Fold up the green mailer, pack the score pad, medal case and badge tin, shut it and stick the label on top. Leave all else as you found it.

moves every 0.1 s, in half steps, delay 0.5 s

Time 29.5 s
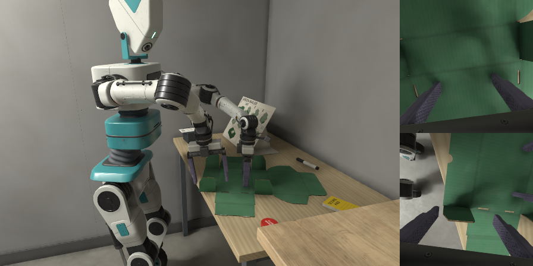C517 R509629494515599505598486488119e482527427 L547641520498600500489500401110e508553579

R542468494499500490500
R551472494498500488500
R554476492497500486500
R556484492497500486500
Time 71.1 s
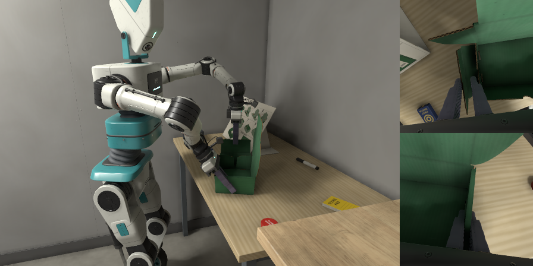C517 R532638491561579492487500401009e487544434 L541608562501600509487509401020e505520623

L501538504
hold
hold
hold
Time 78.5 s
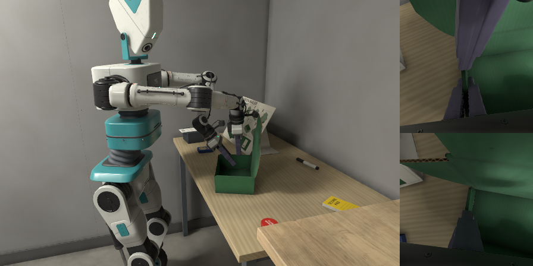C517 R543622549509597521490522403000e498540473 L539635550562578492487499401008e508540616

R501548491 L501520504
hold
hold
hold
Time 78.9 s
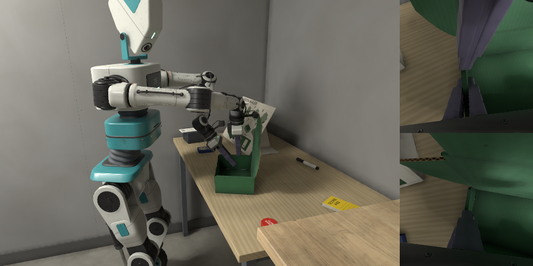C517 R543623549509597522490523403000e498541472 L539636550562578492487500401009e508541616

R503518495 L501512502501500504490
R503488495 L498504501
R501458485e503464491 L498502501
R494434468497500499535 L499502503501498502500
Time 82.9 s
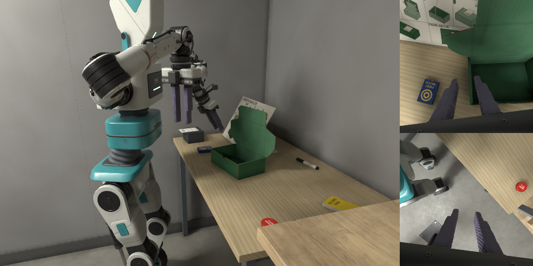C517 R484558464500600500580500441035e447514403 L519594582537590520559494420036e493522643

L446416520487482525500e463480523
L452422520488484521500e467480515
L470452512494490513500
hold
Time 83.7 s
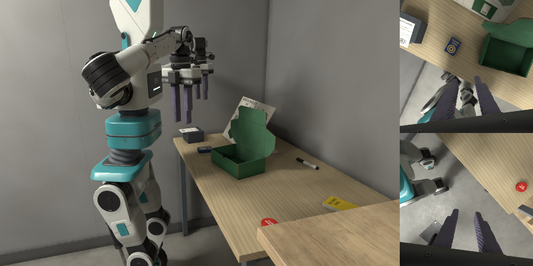C517 R484558464500600500580500441035e447514403 L498558588501600499580499440036e475514656

B500500498
L500500500 B500500491
B500500481
B500500471
B500500462
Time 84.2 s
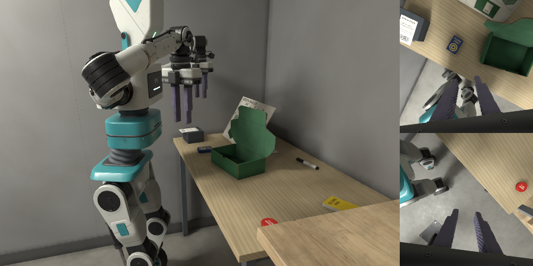C517 R484558464500600500580500441035e447514403 L498558588500600500580500440036e476514656

R499500498 B500500453
B500500446
B500500439
L501500497 B500500433
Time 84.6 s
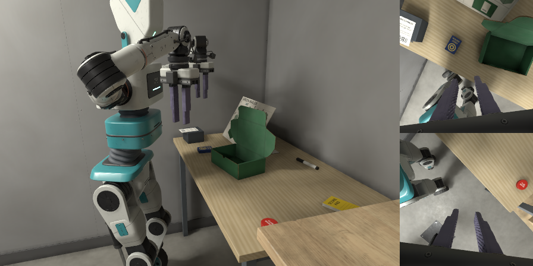C517 R482558462500600500579500438035e443514402 L499558586500600500579500438036e479514654

R498500501 B500500428
B500500425
B500500422
B500500421
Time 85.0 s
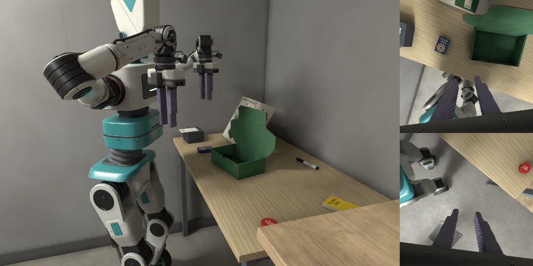C517 R471558453500600500569500428035e424514400 L506558574500600500569500428036e495514644

B500500421
B500500423
B500500425
B500500429
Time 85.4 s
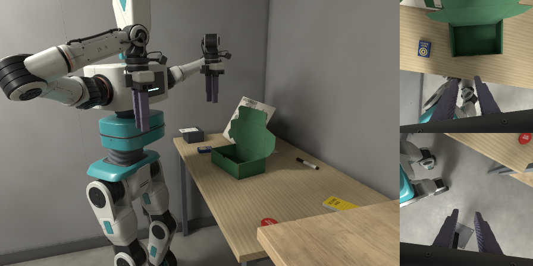C517 R449558442500600500550500413035e387514402 L512558550500600500549500413036e522513618

B500500434
B500500440
L501500502 B500500447
B500500455
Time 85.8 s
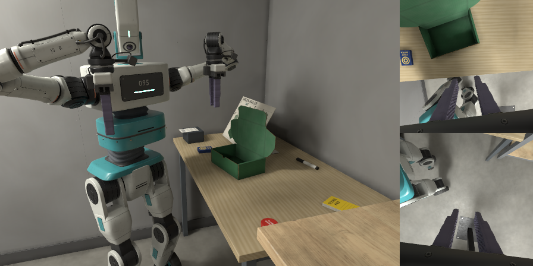C517 R426558437500600500527500404035e356514413 L513558526500600500527500404036e539513590

B500500464
R502500499 B500500473
B500500482
L501500502 B500500492
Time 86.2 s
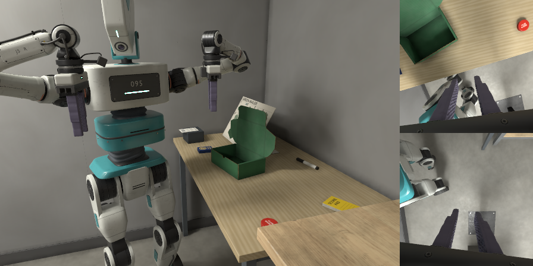C517 R406558436500600500508500400035e334514426 L509558507500600500508500400036e547513566

B506500498
B519500500
R503502497 B535500500
B547500500
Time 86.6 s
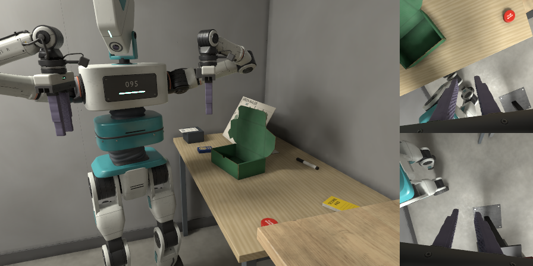C517 R397558438500600500498500400035e326514433 L506558498500600500498500400036e549514556

B554500499
B556500499
B552500499
B543500500
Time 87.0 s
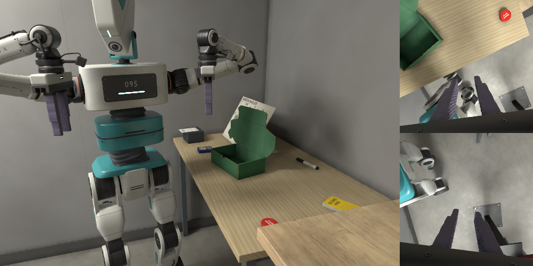C517 R397558436500600500497500400035e326514431 L507558495501600499496499400036e551514551

B530500500
L497498505500500500500 B514500500
B503500502
B498500507
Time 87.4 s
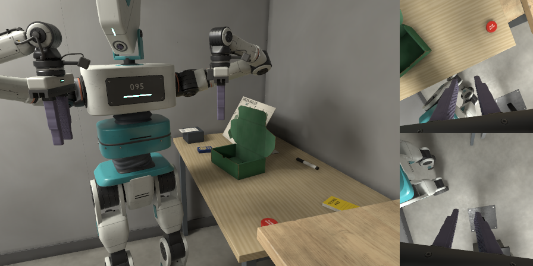C517 R409558412500600500497500400035e340514406 L520558471500600500496500400036e564514526

B498500514
B500500521
B501500528
R502500499 B501500534
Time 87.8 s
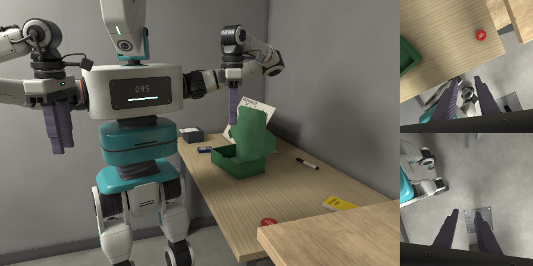C517 R415558402499600501497501400035e344514399 L525558461500600500496500400036e568514518

L501500502 B500500540
B500500546
B500500551
B500500556
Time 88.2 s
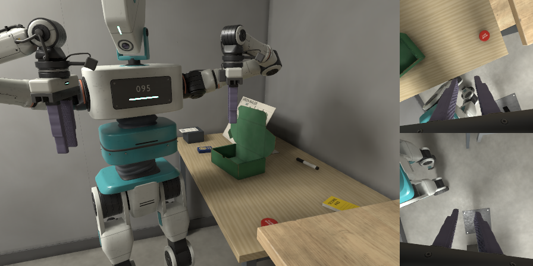C517 R419558402500600500502500400035e350514394 L526558467500600500501500400036e567514527

B500500561
L501500502 B500500566
B500500570
B500500573
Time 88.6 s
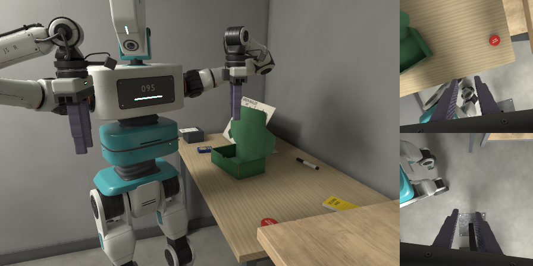C517 R432558401500600500515500401035e365514383 L530558479500600500514500401036e562514545

L500500500500498500500 B500500576
B500500579
R503500501 B500499581
B500499582
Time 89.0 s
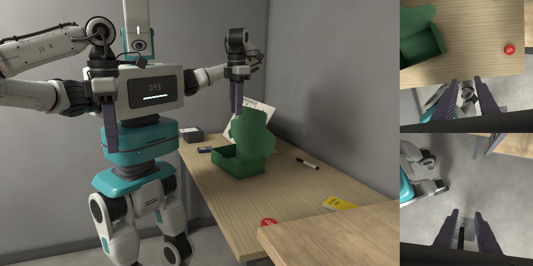C517 R451558403499600500533500406035e390514372 L532558498500600500533500406036e550514570

R500500500 B500500583
B500501583
B500500583
B500500582
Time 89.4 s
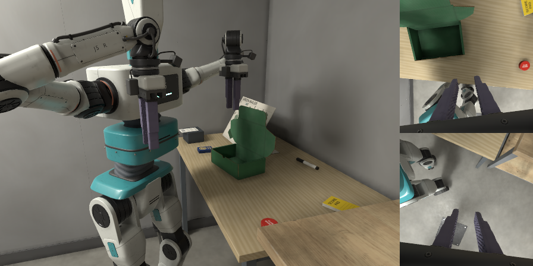C517 R474558409499600500555500416035e422514365 L530558521500600500555500417036e530514596

B500500581
B500500579
B500500576
B500500573
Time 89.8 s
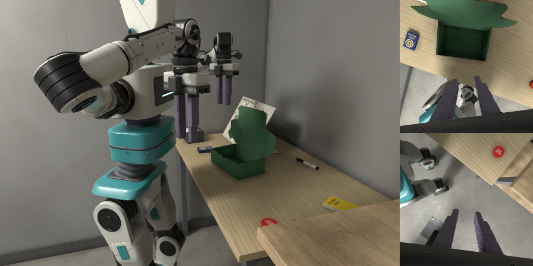C517 R496558423499600500574500433035e457514366 L521558545500600500575500433036e502514617

B500500570
B500500567
B500500562
R499500498 B500500557
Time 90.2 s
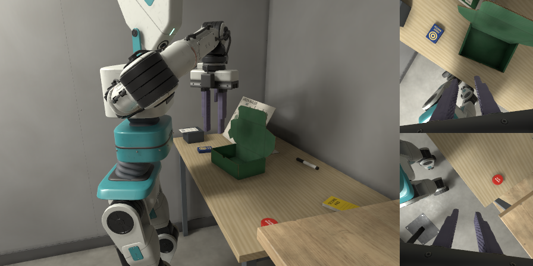C517 R513558440499600500588500453035e489513376 L508558565500600500589500454036e472514630

B500500552
B500500547
B500500541
B500500535
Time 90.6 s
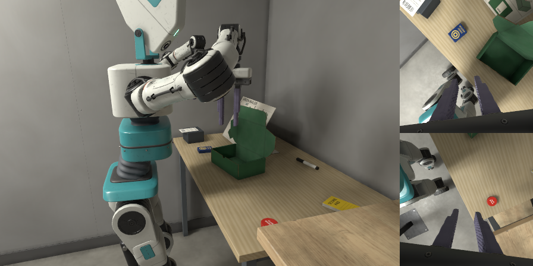C517 R524558458499600500596500473035e513513390 L492558579500600500596500474036e444514635

L502500499 B500500528
B500500522
B500500515
R499500498 L502500499500502500500 B500500509
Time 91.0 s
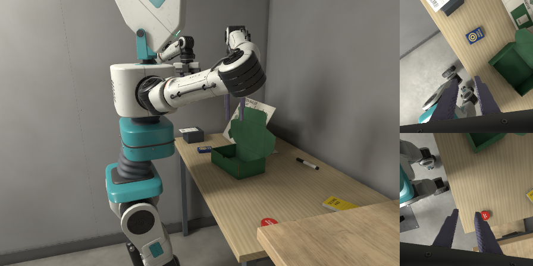C517 R529558472500600500599500488035e528514403 L479558587500600500599500489036e424514635

hold
hold
hold
hold
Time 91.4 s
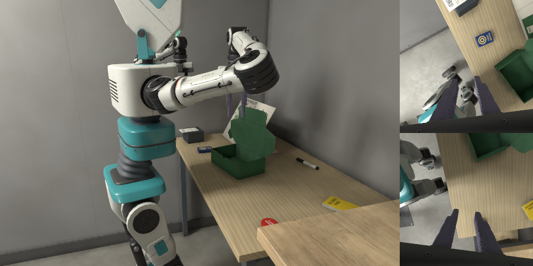C517 R531558480500600500600500496035e535514410 L472558591500600500600500497036e415514634

R515510499497518497500
R530522496494538494500
R538528494493548492500
R542532492494550489540
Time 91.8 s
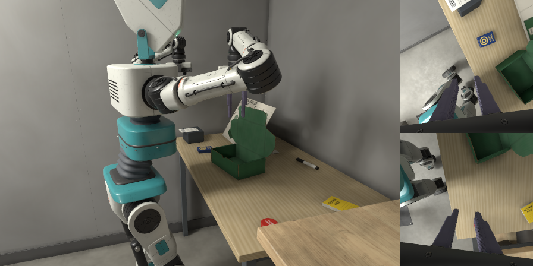C517 R531558481500600500600500497035e535514410 L471558591500600500600500497036e414514634

R548536492494552489540
R554540490494552489540
R564546489496552487540
R570550487497552484540e503508501
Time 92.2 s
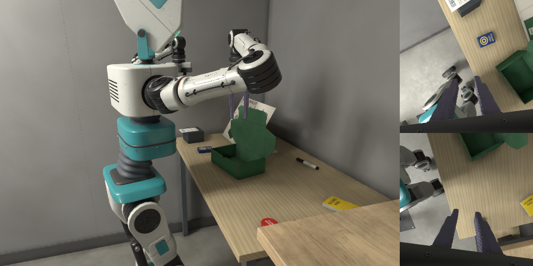C517 R535561480502600496598497479035e536514411 L471558591500600500600500497036e414514634

R575556483497552484540
R580560481499550484500
R587564481499550484500
R590566480501550483500
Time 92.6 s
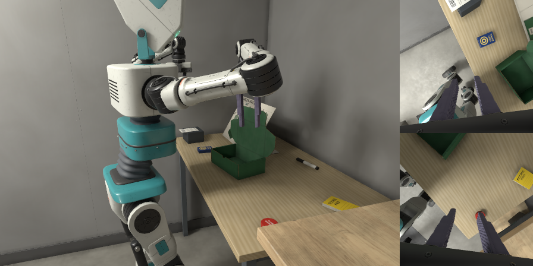C517 R544568479507599491584489447058e537516412 L471558591500600500600500497036e414514634

R593566481500550481500
R593566481501550478500
R592564484501550478500
R588562485503550478500
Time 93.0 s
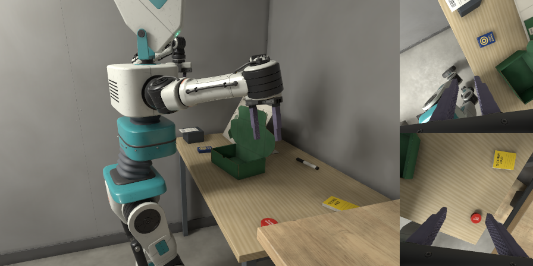C517 R563582475513598483551479417107e539521413 L471558591500600500600500497036e414514634

R585556490505548477500e518518536
R580552494505546477500e518514540
R574546500504546475500
R566540503506548475500
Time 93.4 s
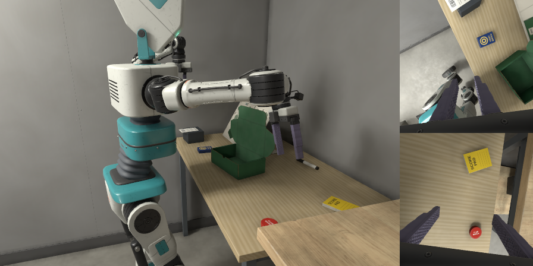C517 R583597470519595477512474404115e543526418 L471558591500600500600500497036e414514634

R559536506508548472500
R553534507508546472500
R549536509508546474500
R547542503508542474500
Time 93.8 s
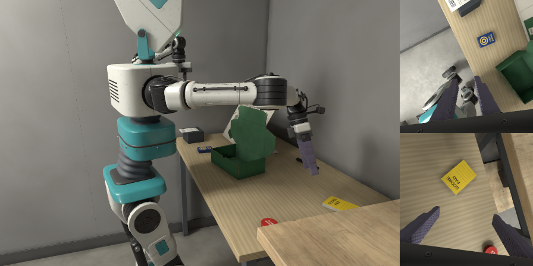C517 R602610468524593471472478407115e547530427 L471558591500600500600500497036e414514634

R550562492505526484500
R549576482502508493500
R531554485501500497500
R511518496e498504507
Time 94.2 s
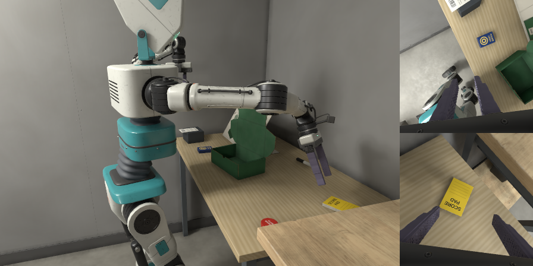C517 R614618469530589465437491423115e550536438 L471558591500600500600500497036e414514634

hold
hold
hold
hold
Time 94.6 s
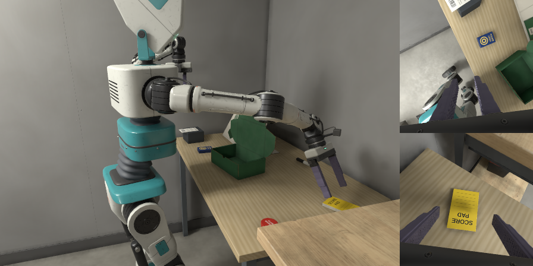C517 R624631466532586461424499435115e550545446 L471558591500600500600500497036e414514634

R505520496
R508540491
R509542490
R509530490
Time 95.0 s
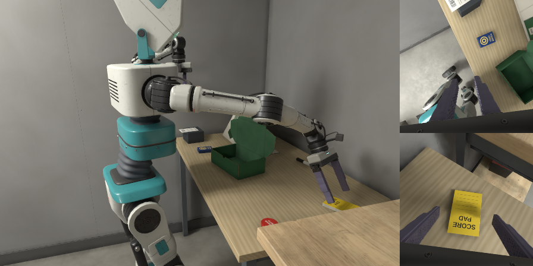C517 R625632466533587462425500434115e550545446 L471558591500600500600500497036e414514634

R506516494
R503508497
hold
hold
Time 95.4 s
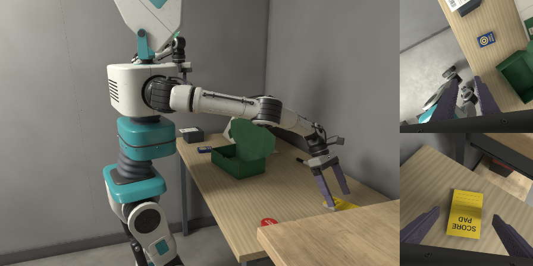C517 R626636465533587462425500434115e550548448 L471558591500600500600500497036e414514634

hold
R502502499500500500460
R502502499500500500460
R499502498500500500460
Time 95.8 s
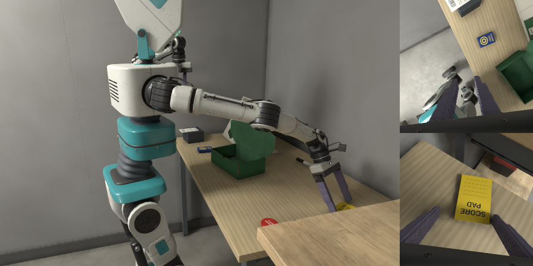C517 R627641464533587462425500434115e549551450 L471558591500600500600500497036e414514634

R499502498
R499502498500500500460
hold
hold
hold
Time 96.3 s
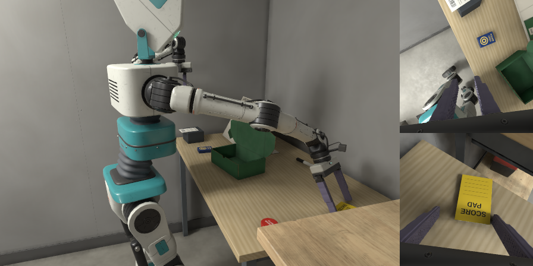C517 R627641464533587462425500434108e549551450 L471558591500600500600500497036e414514634

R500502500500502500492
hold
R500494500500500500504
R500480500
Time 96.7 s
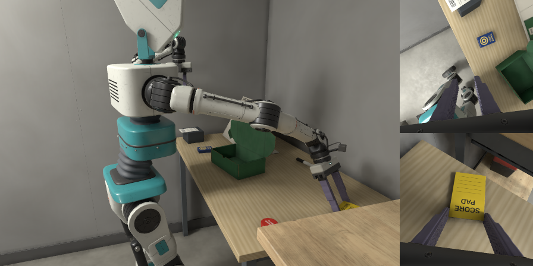C517 R627641463533586462425500434075e549551450 L471558591500600500600500497036e414514634

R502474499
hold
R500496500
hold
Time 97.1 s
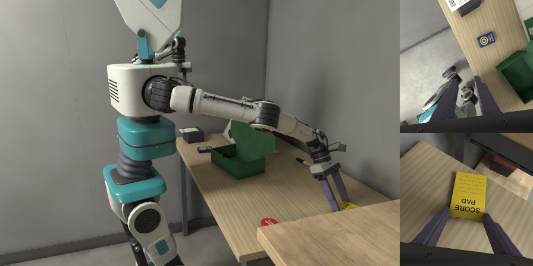C517 R627640464533587462425500434074e549550450 L471558591500600500600500497036e414514634

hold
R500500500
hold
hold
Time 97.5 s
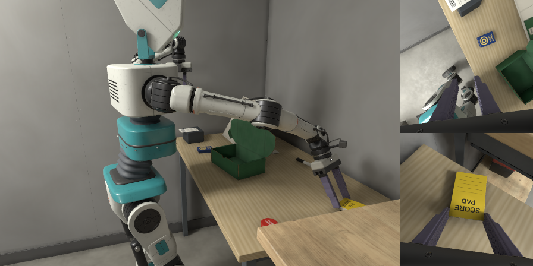C517 R627637463533587462425500434074e550549448 L471558591500600500600500497036e414514634

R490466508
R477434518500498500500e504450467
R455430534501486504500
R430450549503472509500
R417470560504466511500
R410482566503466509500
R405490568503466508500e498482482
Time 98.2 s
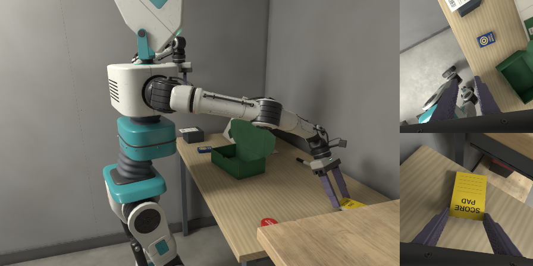C517 R627635464533587462425500434074e550547447 L472558591500600500600500497036e414514634

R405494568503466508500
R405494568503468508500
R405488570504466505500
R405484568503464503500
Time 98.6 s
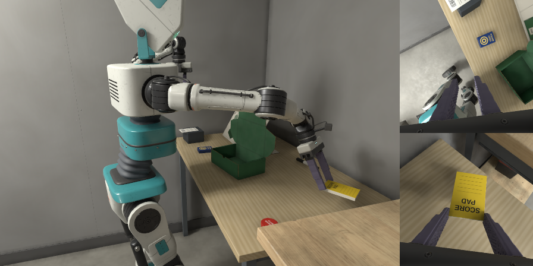C517 R610623476535589472440499420074e549537434 L471558591500600500600500497036e414514634

R409476569503462501500e505488515
R413472574503462501500e506484525
R419472578503462501500e508484542
R425472584502462499500e508490550
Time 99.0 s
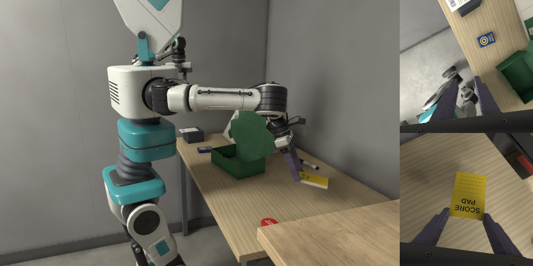C517 R592621489537591482459498409074e549535433 L471558591500600500600500497036e414515634

R431470591501464497500e508488563
R438474597503466495500e506490574
R446478603502468493500e502490586
R451484605502468493500e497494585
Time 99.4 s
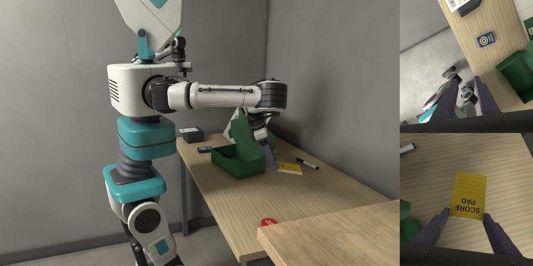C517 R570615507540592496490500400074e550532439 L471558591500600500600500497036e414513634

R454486608502470493500e491496587
R457494610502468493500e486500585
R460502608503470491500e480506585
R465514598504478492500e476516580
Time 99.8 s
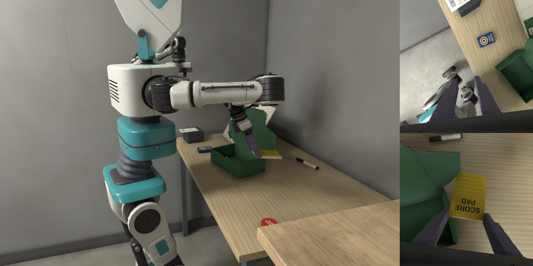C517 R555609527542590508518501402074e551530455 L471558591500600500600500497036e414514634

R473524583503488495500e475520570
R484530554e481520549
R492532526
R497518509
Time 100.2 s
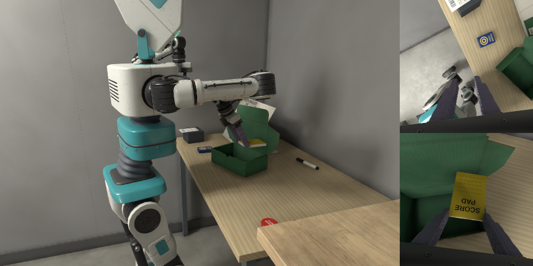C517 R545607551543588519540500409074e548530475 L471558591500600500600500497036e414514634

R501506502
hold
hold
hold
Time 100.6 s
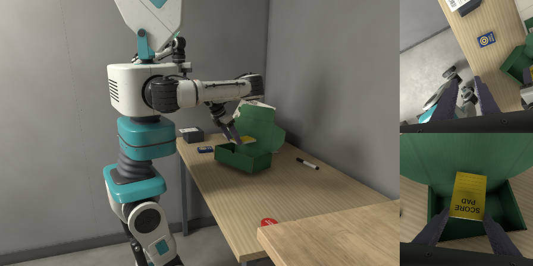C517 R540613566545586523547499412074e543534487 L471558591500600500600500497036e414514634

hold
hold
hold
hold
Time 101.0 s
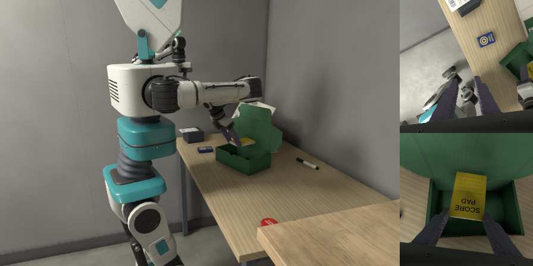C517 R540614567544586524547500412074e543535487 L471558591500600500600500497036e414514634

R494506500497494505500
R487514500493490511500
R487526504491488518500
R489536510488486521500
R493546511486486522500
R493550511487488519500
R496548508492492513500
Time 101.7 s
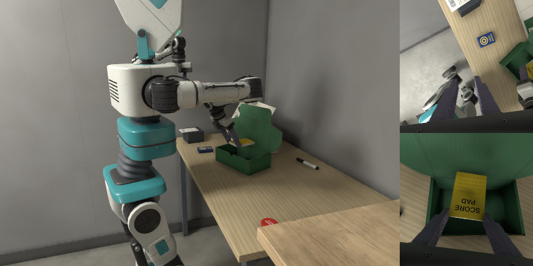C517 R539615567541588524550500413074e543535487 L471558591500600500600500497036e414514634

R499544503494496506500e490520514
R499536498497500503500
R499528498
R500526500
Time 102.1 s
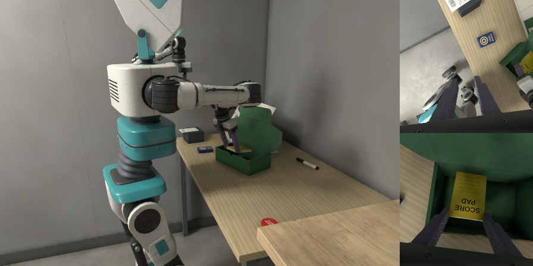C517 R537626569523596517559500419074e542541488 L471558591500600500600500497036e414514634

R499528498
R502526499
R502522499
R499516498
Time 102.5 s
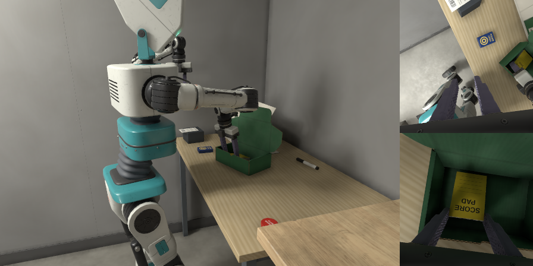C517 R537633570519597515560500420074e541545490 L471558591500600500600500497036e414514634

R499512498499500503513
hold
hold
hold
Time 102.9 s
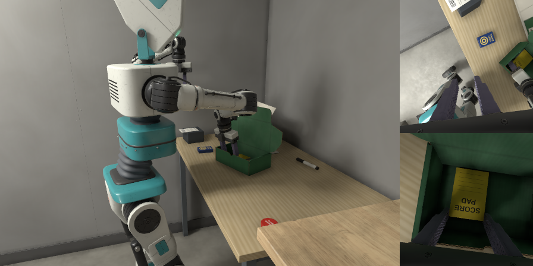C517 R537639570520597515560500420075e540548490 L471558591500600500600500497036e414514634

hold
hold
hold
R499482498494500506500
